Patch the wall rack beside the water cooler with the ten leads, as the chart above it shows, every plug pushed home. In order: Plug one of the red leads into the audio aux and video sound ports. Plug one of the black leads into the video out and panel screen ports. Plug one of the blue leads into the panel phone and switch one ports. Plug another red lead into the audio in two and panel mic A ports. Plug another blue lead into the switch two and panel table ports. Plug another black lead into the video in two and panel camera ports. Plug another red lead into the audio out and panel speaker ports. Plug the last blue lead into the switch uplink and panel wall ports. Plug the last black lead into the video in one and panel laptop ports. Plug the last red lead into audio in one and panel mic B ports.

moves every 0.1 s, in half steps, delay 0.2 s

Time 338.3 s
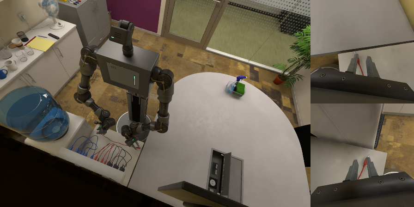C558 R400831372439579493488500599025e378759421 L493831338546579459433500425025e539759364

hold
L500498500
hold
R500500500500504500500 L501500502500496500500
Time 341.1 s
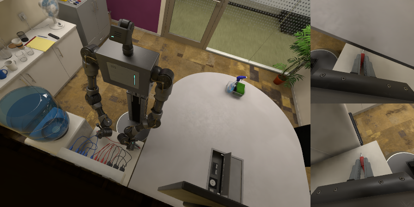C558 R399841375446579529548500588011e398763419 L496841340561579489482500402011e524763375

R502490499499492496500 L498488501499508504500
R504478499496484495500 L496476501498514507500
R506468498495480491500 L496468501500520511500
R506464498495478491500 L494466502500522511500
R506462498495474491500 L495462504500526511500
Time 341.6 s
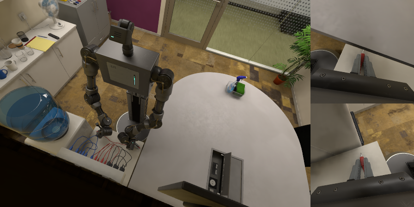C558 R399839375446580525543501590011e395763421 L495839340558580485477499403011e528763374

R506462498495472491500 L492462503501528510500
R507460495495470491500 L488460502501532510500
R509458495495466491500 L484460502501534508500
R509460495495464491500 L484460503501536508500
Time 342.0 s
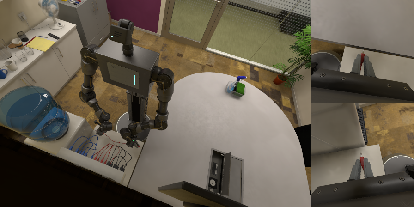C558 R400831374448585512526502597011e384762425 L494831341548585476460496409011e538762370

R509460495495464491500 L484460503503536508500
R511458496497464491500 L484458503502538506500
R511458494497464491500 L482458502502538506500
R509460495497464491500 L482460502503538508500
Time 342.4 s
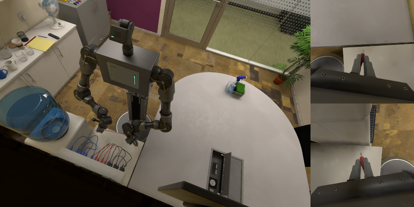C558 R402822373452588495501506600011e374759428 L491822342534587466438494422011e546758365

R509460495497464491500 L484460502503536508500
R511460494497464491500 L484458503505536507500
R511458494499464490500 L482458504505538507500e529496509
R509458495499464492500 L482458504504538505500e527498511
